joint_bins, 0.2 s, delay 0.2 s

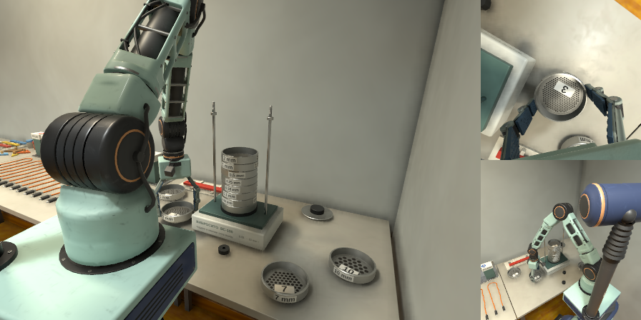R joints -2 41 23 116 -33 28 10, 433 154 36, 1 0 -100, -63 78 -1, 108. Torso joints 345. Base. Camera -240 -299 465, 90 31 -31, 33 -94 2

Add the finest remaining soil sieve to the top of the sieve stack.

146 104 142 138 143 141 112 175 128 128 128 128
